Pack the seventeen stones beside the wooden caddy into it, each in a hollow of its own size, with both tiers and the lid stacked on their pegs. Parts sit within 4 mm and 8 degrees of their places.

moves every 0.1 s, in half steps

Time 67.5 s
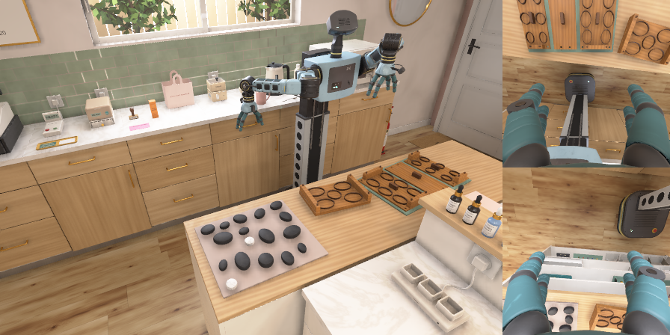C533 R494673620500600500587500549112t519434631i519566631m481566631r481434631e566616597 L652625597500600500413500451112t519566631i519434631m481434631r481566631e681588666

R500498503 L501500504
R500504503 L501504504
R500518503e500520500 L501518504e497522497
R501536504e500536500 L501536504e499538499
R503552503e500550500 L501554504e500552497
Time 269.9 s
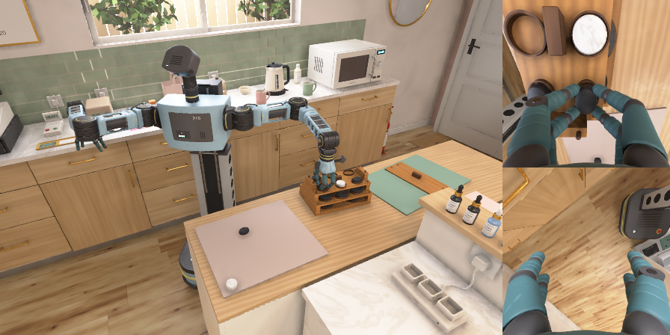C533 R284687598500600500599500484112t519434631i519566631m481566631r481434631e326631534 L574700517500600500528500404016t519516630i519484630m481484630r481516630e552640590

Lt500497499i500505498m500505498r500495498
Lt500501500i500499500m500499500r500501500
Lt500503500i500497500m500497500r500503500
Lt500504500i500497500m500497500r500504500
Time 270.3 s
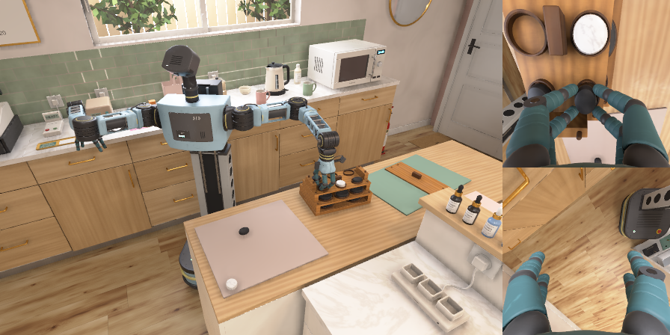C533 R284687598500600500599500484112t519434631i519566631m481566631r481434631e326631534 L574700518500600500528500404020t519517630i519480631m481480630r481517630e552640590

hold
hold
Lt500503501m500501500
Lt500504502m500501500
hold
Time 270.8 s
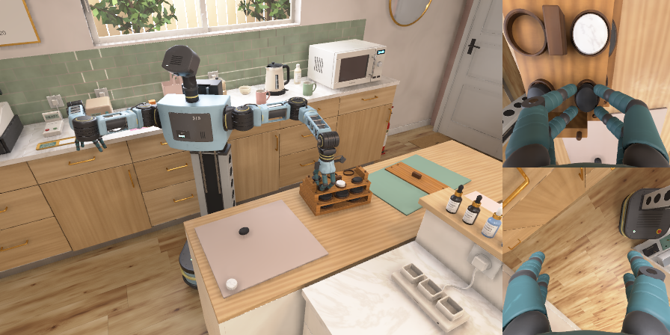C533 R284687598500600500599500484112t519434631i519566631m481566631r481434631e326631534 L574700518500600500528500404023t519518629i519479630m481480630r481520630e552640590

Lt500505502i500501500
Lt500501500i500499500m500499500r500501501
Li500499500
Li500499500
Li500501500
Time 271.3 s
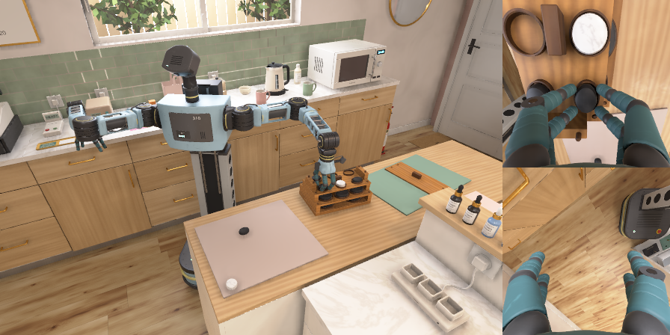C533 R284687598500600500599500484112t519434631i519566631m481566631r481434631e326631534 L574701517500600500528500404027t519522631i519479630m481479630r481521631e552640590

L501490501t500499500i500501500
L501474501
L499450501i500499500r500501500
L494426500t500501500m500499500e500498500
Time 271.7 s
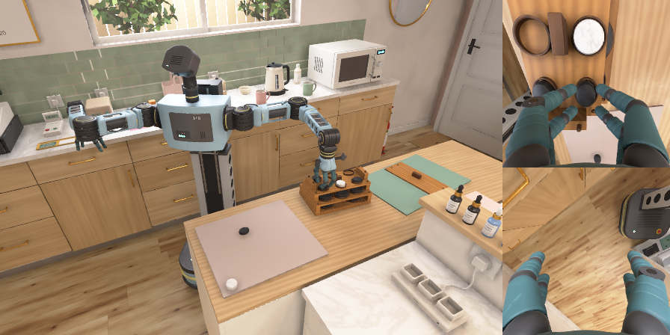C533 R284687597500600500599500484112t519434631i519566631m481566631r481434631e326631534 L574695517500600500528500404026t519521631i519479630m481479630r481521631e552640590

L474422492500498500500t500502500i500498501m500498501r500502500
L446438478500496500500t500502500i500498501m500498501r500502500
L411466462500494500500t500502500
L378490450500494500500i500499500m500499500e512500462
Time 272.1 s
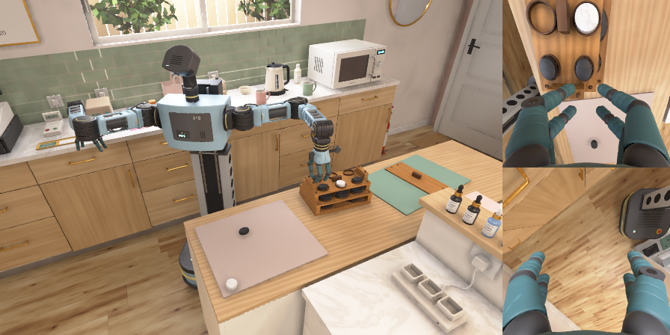C533 R284687598500600500599500484112t519434631i519566631m481566631r481434631e326631534 L564686513500600499530499405030t519523631i519477631m481477631r481523631e553639589

L360514443501492501500e515502448
L351536440501492501500e518504431
L351554440500492503500
L352562442500492503500
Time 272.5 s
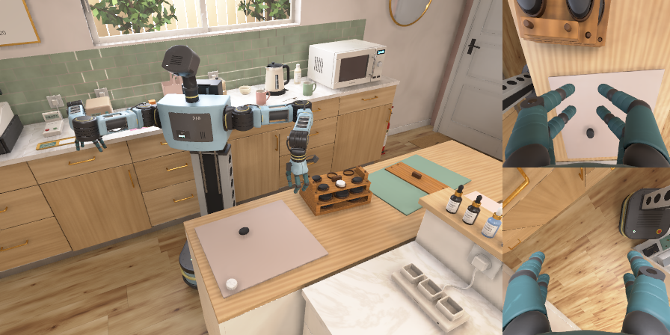C533 R284687597500600500599500484112t519434631i519566631m481566631r481434631e326631534 L540692502501600500535500406031t519524631i519477631m481477631r481523631e556639578

L352566442499492501500
L352566442499492501500
L352568442497492503500
L352566442499492504500
